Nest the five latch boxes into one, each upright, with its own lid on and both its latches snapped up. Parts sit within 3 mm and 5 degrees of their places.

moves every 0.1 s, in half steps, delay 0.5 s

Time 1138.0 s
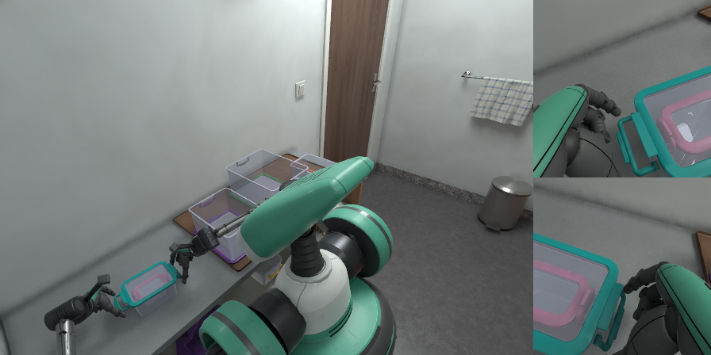C533 R410703415468591472435500576058t515497624i515596625m506543574r490540566l479539560e516653452 L372698385532591527565500424058t515503624i515404625m506457574r490460566l479461560e415667281

Rt500503500i500496500 Lt500495500i500503500
Rt500505500i500494500 Lt500493500i500506500
Rt500505500i500494500 Lt500493500
Rt500505500i500494500 Lt500493500i500505500
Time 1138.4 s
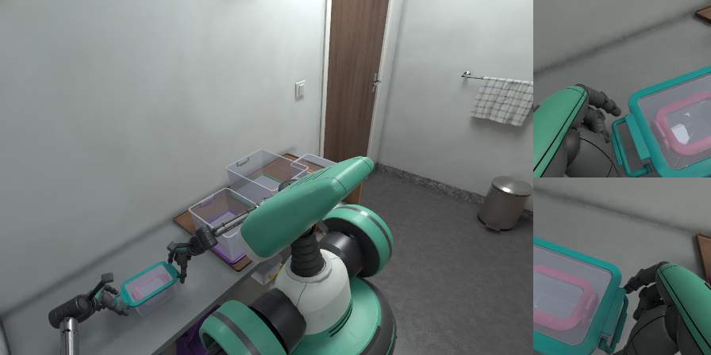C533 R409702415468591473435500576058t515497624i515596625m506543574r490540566l479539560e515653452 L373698385532591527565500424058t515503624i515404625m506457574r490460566l479461560e415667281

Rt500505500i500495500 Lt500496500i500502500
Rt500502500i500499500 Lt500492501i500507501m500500498r500500498l500499498
Rt500504500i500495500m500500499r500500499l500500499 Lm500500497r500500497l500500497
Rt500505500i500493500m500500497r500500497l501500497 Li500507500m500500497
Rt500506500i500492500 Lt500493500m500500497r500500497l500500497
R503496503t500507500m500500497r500500497 Lm500500497r500500497
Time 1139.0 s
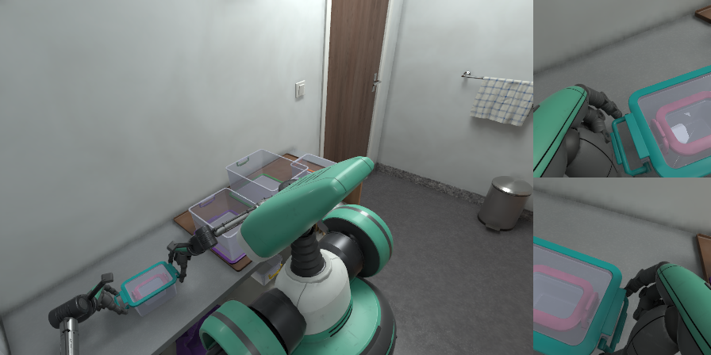C533 R409702414468591473435500576048t515503624i515589625m506543574r490540566l479539560e515653452 L373698385533591527565500424047t515496624i515410625m506457574r490460566l479461560e415667281

R507494504m500500497r500500497l500500498 L499498499m500500497l501499498
R510490507m500500497l500500498 Lm500500497r500499497l501499498
R510488507m500500497r500501497 L497498497
R506488506
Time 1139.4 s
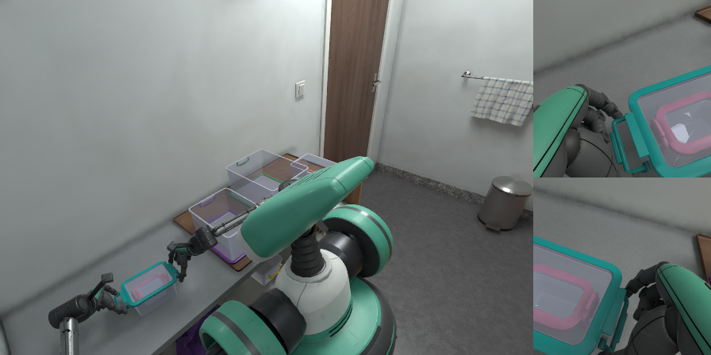C533 R409702415468591473435500576047t515504624i515588625m506543572r490540564l479539558e515653452 L373698385532591527565500424046t515495625i515411626m506457572r490460564l479461557e415667281

R504488504t499507500m500501498l500501499 L497498497
hold
hold
hold
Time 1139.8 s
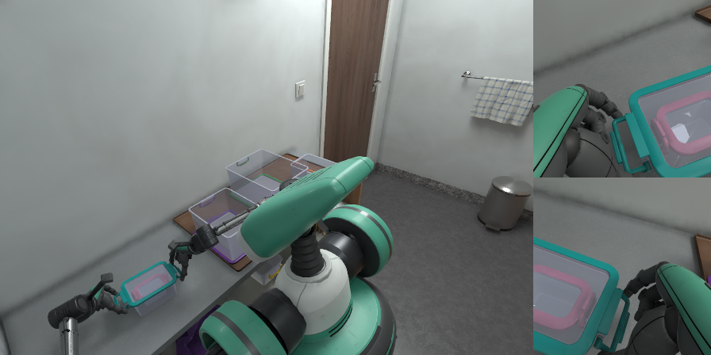C533 R410701415468591473435500576047t516504624i515587625m506544569r491540561l479539555e517652453 L373698385533590527565500424046t515494624i515411625m506457568r490459560l479460554e415667281

Rt499503500i500496500 Lt499497500i500503500
Rt500499500i499500500 Lt499500500i499500500
Ri500501500 Lt500501500i500499500
Rt500499500i500502500 Lt500502500i500498500
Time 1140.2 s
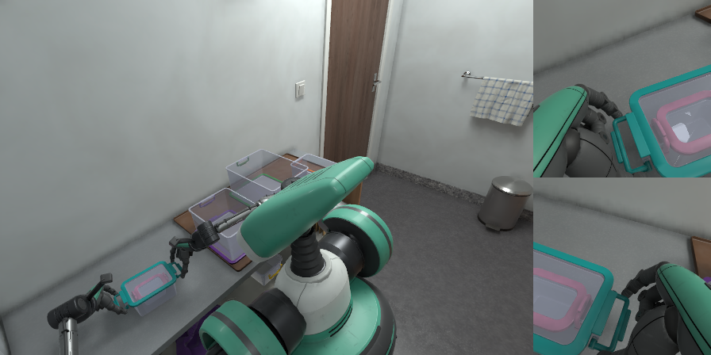C533 R411699416468591473435500576047t516504624i515588625m506544567r491541560l479540554e517651453 L372698385533590527565500424046t516494624i515411625m506457567r490459560l479460554e415667281

Rt500498500i501503500 Lt500502500i500498500
Rt500497500i500503500 Lt500503500i500497500
Rt500493500i500508500m500499503r500500502l500500502 L500500500t500506500i500494500m500500503r500500502l500500502
Rt499496500i499506500m500499505r500499503l500500503 Lt499506500i500495500m500500505r500501503l500501504
Ri500504500m500500506r500498503 Lt499504500i500497500m500500505r500502503
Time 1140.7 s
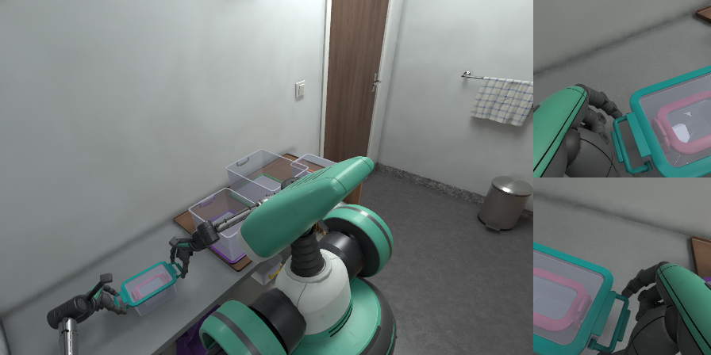C533 R411699416468591473435500576049t516502624i515589625m506545567r491541560l479540554e518651453 L372698385532591527565500424048t516496624i515409625m506457567r490459560l479460554e415667281

Rm500500505r500499503 Lm500500504r500501503l500501504
R504500501l500500502 L497500497l500500502
R511502509 L490504490r500500502l500500502
R517506514r499500502 L485508484
R518510516 L482510484m500500501r500499501
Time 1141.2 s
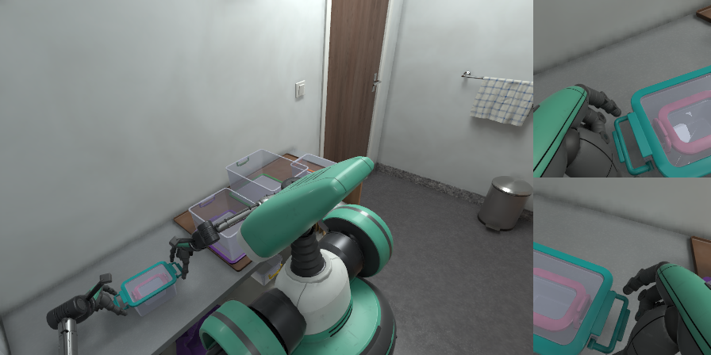C533 R411699416468591473435500576058t516497624i515597625m506543570r491540562l479540556e518651453 L372698385532591527565500424057t515502624i515403625m506457571r490460562l479460556e415667281

R514510511r500501502l500499501 L486508489r500499501
Rr500501501 L494504494
R503500500
L501500499499500501500
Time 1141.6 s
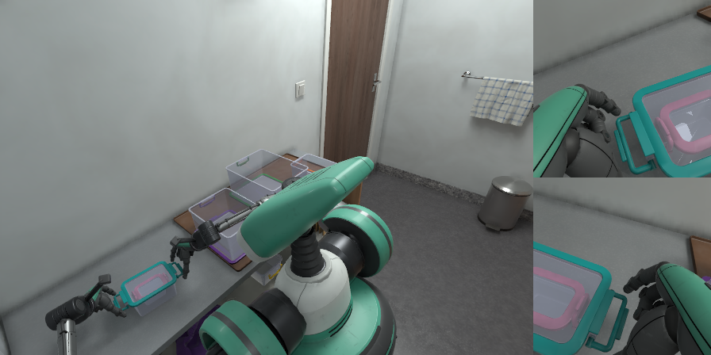C533 R412699417468591473435500576058t515497624i515597625m506544574r491540564l478540558e520652455 L371699383533590527565500424058t515503624i515403625m506457574r490461565l479461559e416667280

hold
Rl501500500
hold
hold
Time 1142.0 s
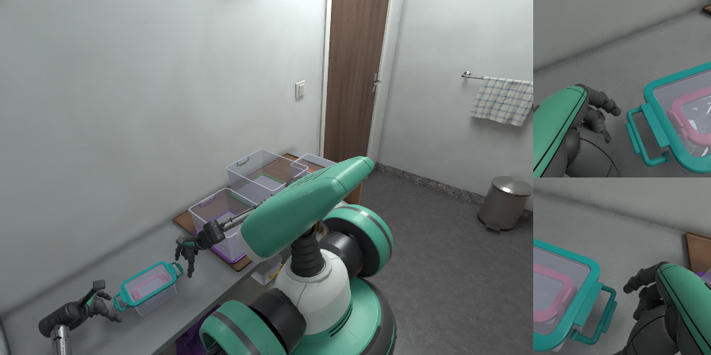C533 R414701419468591472435500576058t515497624i515597625m506544574r490540566l478539559e522653456 L368700381533590527565500424058t515503624i515403625m506457574r490460566l479461560e416667280

hold
L501498501
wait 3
Rt500507500i500493500 Lt500495500i500506500
Rt500512500i500487500 Lt500489500i500512500
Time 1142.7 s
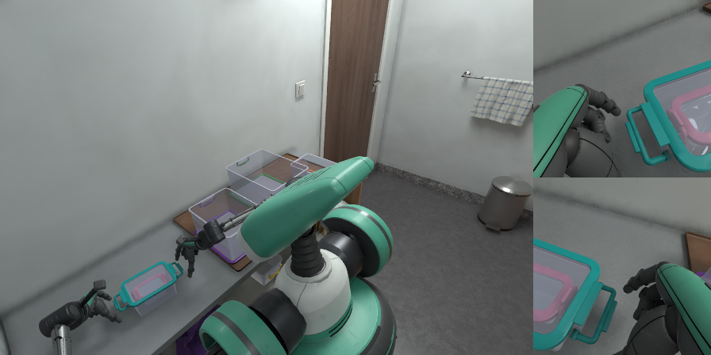C533 R415701419468591473435500576058t515497624i515597625m506544574r490540566l479539560e522652456 L368700381532591527565500424058t515503624i515403625m506457574r490460566l479461560e416667280

Rt500513500i500487500 Lt500489500i500513500
Rt500512500i500487500 Lt500489500i500512500
Rt500511500i500494500 Lt500489500i500511500
Rt500504500i500495500 Lt500490500i500505500
Rt500503500i500496500 Lt500497500i500505500
Rt500502500 Lt500498500
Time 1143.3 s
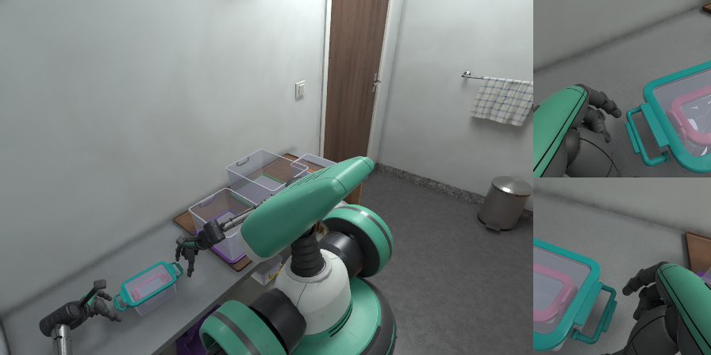C533 R415701419468591473435500576046t515505624i515588625m506544574r490540566l479539560e522652456 L369700382532591527565500424047t515496625i515412625m506457574r490460566l479461560e416667280

Rt500499500i499500500 Lt500501500i500501500
Rt500506499i500493499m500500499r500500499l500500499 Lt501492499i501508499m500500499r500500499l500500499
Rt500501500i500499500m500500501r500500499l500500501 Lt500498500i500501500m500499500r500500501l501500500
Rt500508499i501492499m500500499l500500499 Lt500492499i500507499m500500499r499500500l500500499
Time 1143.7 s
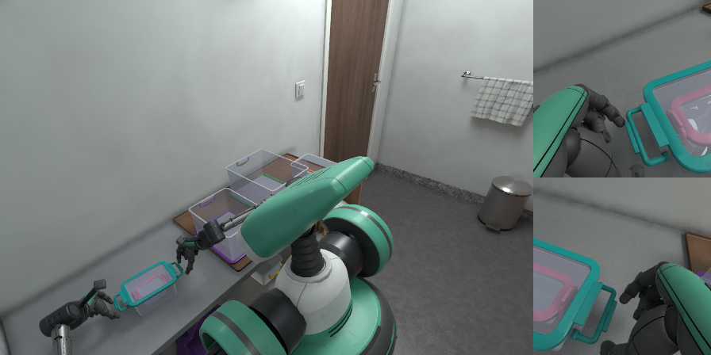C533 R415701419468591473435500576031t515516624i515579625m506544574r490540566l479539560e522652456 L369700382532591527565500424029t515484625i515423625m506457574r490460566l479461560e416667280

R497502497t500499501i500502501m500500501r500500501l500500501 L501502504t499502500i499496500m500500501r500500501l500500501
R492510494500502500500 L506508511503502500500t500502500
R489510491 L507506513
R492498491t500499500 L506496509500502500500
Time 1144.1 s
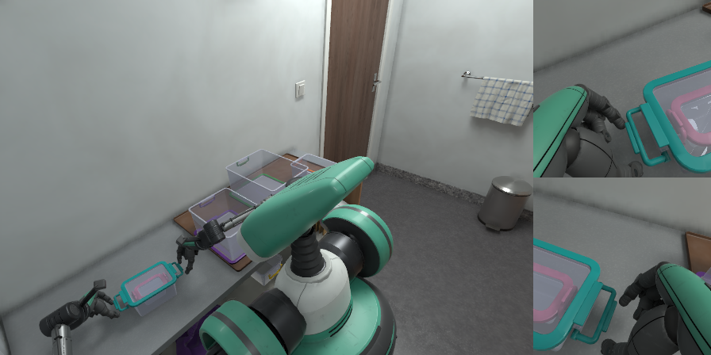C533 R415701419468591473435500576024t515519624i515573625m506543574r490540566l479539559e522652456 L369700381532591527565500424022t516480624i516429625m506457574r490460565l479461559e416667280

R496484496e493486499 L506484506
R497476497500500500500 L506478503
R499474496 L506476503
R496476496 L504476504i501500501
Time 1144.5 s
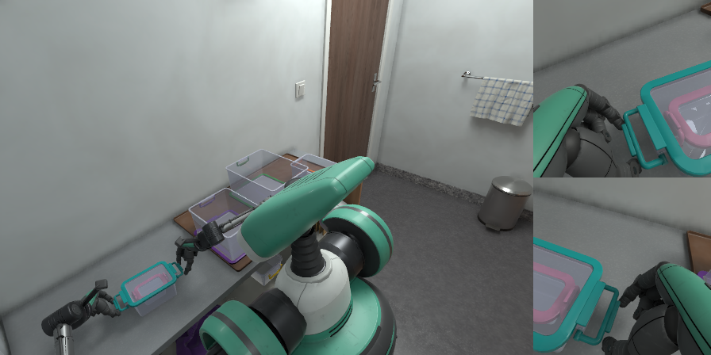C533 R413703418468591473436500576026t515518625i515574626m506543574r490540567l479539560e520653455 L369702383532590528564500423025t515481624i515425625m506457575r490460566l478461560e416668281

R494478494 L504478504
R494480494 L507480504
R494482494 L508482506
R492484494 L510484507
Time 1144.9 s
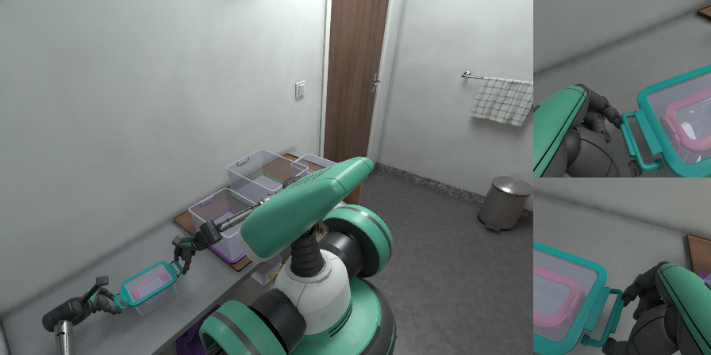C533 R412699418468591473436500577026t515518625i515575626m506543574r490540567l479539560e519651454 L370698384532591527564500423026t515482624i515425625m506457575r490460566l478461560e415668282

R490488493 L511490509
R490494490 L510496507
R490498490 L510498507i499500499
R490498490 L513498510
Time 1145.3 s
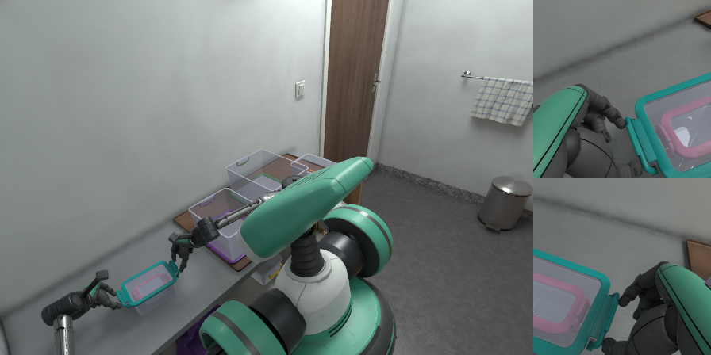C533 R411694416468591473436500577026t515518625i515575626m506543574r490540567l479539560e518649454 L371694385532591527564500423026t515482624i516425626m506457575r490460566l478461560e415667282

R489498489t503500500 L515498513
R489498486t504500500i501500500 L515500513i501501500
R489500486t505500500 L515500513t504501501i502502501
R492500486t506500500i502500499 Lt504499500i502502500m500500499
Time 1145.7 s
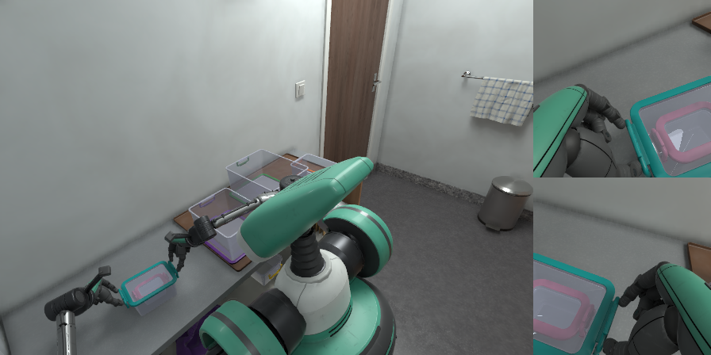C533 R409693415468591473436500577026t513518624i514575626m506543574r490540567l479539560e516649453 L373692386532591527564500423026t513481624i514424626m506457575r490460566l478461560e414667282

Lt504493499i502508499m500500498r500500498l501500498
Rt508500501i503499500 Lt504488498i503514498m500500497r500500497l501500497
Rt508499501 Lt504490499i503513499m500500497
Rt505505500i502495500m500500499r500500499l500500499 Lt504491499i503513499m500500497r500500497l501500497
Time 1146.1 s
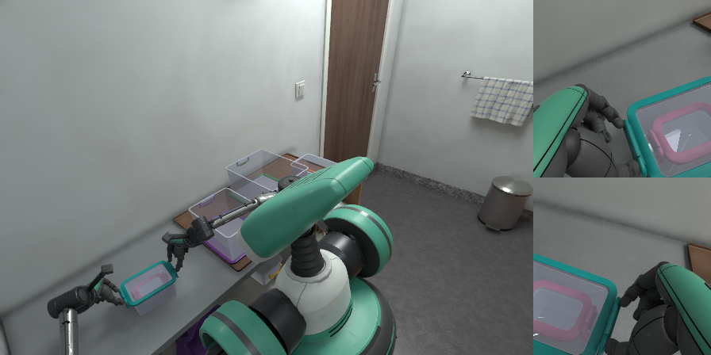C533 R408693415468591474437500577026t511519624i514575625m506543574r490540567l479539560e514649452 L373692387531591527565500424026t512480624i513423625m506457575r490460566l478461560e414667283

Rt504513498i503488499m500500497r500500497l501500497 Lt504495499i502510499m500500497r500500497
Rt504515497i503485498 Lt504504501i502501500m500500497l500500498
Rt503511498i502488498m500500497r500500497 L514502509r499499498l500499499
R496500490t503506499i502491499m500500497r500500497l501500497 L511502506m500500501r499499500l500500501
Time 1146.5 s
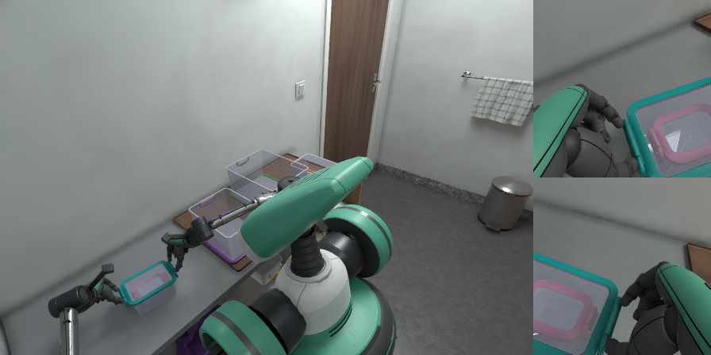C533 R408693415468591474437500578026t512519624i514576625m506543574r490540567l479539560e514649452 L373692387531591527566500424021t511476623i514424625m507457572r490460564l479461558e414667283

R499498493t503500500i501497500m500500497r500500497 L507500504t503503500i501502500m500500503r500500502l500500502
R503498494t503497501i501500501m500500497l500501498 L504500501
R503498497m500501500r500501500l500501500 L501500501
R506500500i501501500m500500502r500501502l500500502 L499500499m500500502r500500502l500500501
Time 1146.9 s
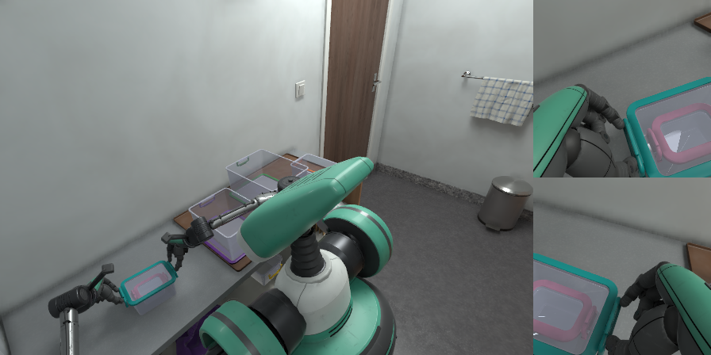C533 R408693415468591474437500578021t512523623i514575625m506543571r490540564l479539557e514649451 L374692387531591527566500424022t512477624i514424625m507457568r490460561l479460555e414667283

R508500503e508494506 L494500494
R510494507i501500500m500500503r500500502l500499502 L490494490t502501501l500500501
R514486511t501499500r500500502 L486486489
R513474510t500498500i500501500m500500504l500500502 L487474490t501501500i501499500m500500502r500500502l500500501
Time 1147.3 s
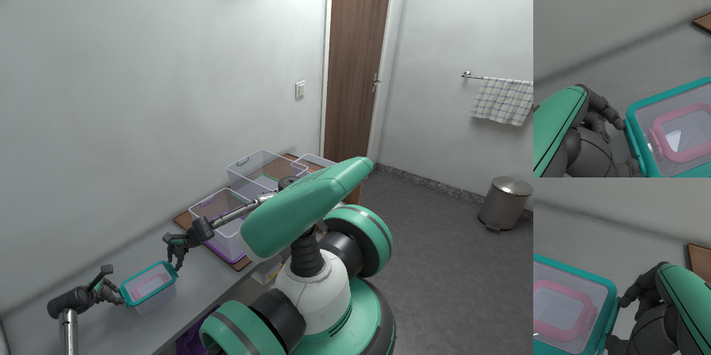C533 R409693415468591473436500577023t513521624i514574626m506544568r490540561l479540555e515649452 L373692387532591527565500424023t513479624i514426625m507457571r490460563l479460557e414667283

R508460506r500500502l500500502 L494460494t500501500i500499500l500500501
R503464503t500499500 L500462497
R500480500 L501480499
Ri500499500
